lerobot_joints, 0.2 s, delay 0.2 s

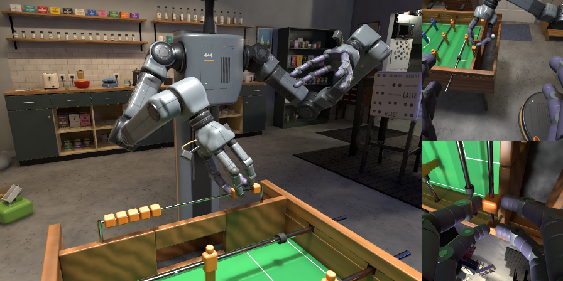R joints 21 31 -4 97 -127 88 7, 685 -213 933, 38 39 -84, -91 0 -41, 22, tips 22 -21 176, 22 21 176, -22 13 174, -22 -13 174. L joints 27 41 -1 105 -78 94 -140, 552 148 1180, 11 -86 -50, -99 -11 -3, 151, tips 22 88 176, 22 -88 176, -22 -88 176, -22 88 176. Torso joints 644. Camera 1248 -561 1236, -87 41 -27, 43 90 0
{"right_j1.pos": 20.9, "right_j2.pos": 31.1, "right_j3.pos": -4.1, "right_j4.pos": 97.2, "right_j5.pos": -126.8, "right_j6.pos": 87.9, "right_j7.pos": 6.9, "right_grip.pos": 15, "right_thumb_x.pos": 22.1, "right_thumb_y.pos": -20.8, "right_thumb_z.pos": 176.0, "right_index_x.pos": 22.1, "right_index_y.pos": 20.7, "right_index_z.pos": 175.6, "right_middle_x.pos": -22.1, "right_middle_y.pos": 12.8, "right_middle_z.pos": 173.9, "right_ring_x.pos": -22.1, "right_ring_y.pos": -13.4, "right_ring_z.pos": 174.0, "left_j1.pos": 26.8, "left_j2.pos": 40.9, "left_j3.pos": -0.8, "left_j4.pos": 105.4, "left_j5.pos": -77.7, "left_j6.pos": 93.6, "left_j7.pos": -140.2, "left_grip.pos": 100, "left_thumb_x.pos": 22.1, "left_thumb_y.pos": 87.6, "left_thumb_z.pos": 175.9, "left_index_x.pos": 22.1, "left_index_y.pos": -87.7, "left_index_z.pos": 175.8, "left_middle_x.pos": -22.1, "left_middle_y.pos": -87.7, "left_middle_z.pos": 175.8, "left_ring_x.pos": -22.1, "left_ring_y.pos": 87.7, "left_ring_z.pos": 175.8, "t1.pos": 643.7}

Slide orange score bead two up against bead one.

{"right_j1.pos": 19.7, "right_j2.pos": 28.9, "right_j3.pos": -0.7, "right_j4.pos": 92.3, "right_j5.pos": -117.4, "right_j6.pos": 86.7, "right_j7.pos": -0.2, "right_grip.pos": 4, "right_thumb_x.pos": 22.1, "right_thumb_y.pos": -15.7, "right_thumb_z.pos": 174.7, "right_index_x.pos": 22.1, "right_index_y.pos": 14.7, "right_index_z.pos": 174.2, "right_middle_x.pos": -22.1, "right_middle_y.pos": 12.1, "right_middle_z.pos": 174.2, "right_ring_x.pos": -22.1, "right_ring_y.pos": -11.1, "right_ring_z.pos": 174.2, "left_j1.pos": 26.7, "left_j2.pos": 40.9, "left_j3.pos": -0.7, "left_j4.pos": 105.3, "left_j5.pos": -77.7, "left_j6.pos": 93.6, "left_j7.pos": -140.3, "left_grip.pos": 100, "left_thumb_x.pos": 22.1, "left_thumb_y.pos": 87.6, "left_thumb_z.pos": 175.9, "left_index_x.pos": 22.1, "left_index_y.pos": -87.7, "left_index_z.pos": 175.8, "left_middle_x.pos": -22.1, "left_middle_y.pos": -87.7, "left_middle_z.pos": 175.8, "left_ring_x.pos": -22.1, "left_ring_y.pos": 87.7, "left_ring_z.pos": 175.8, "t1.pos": 643.8}
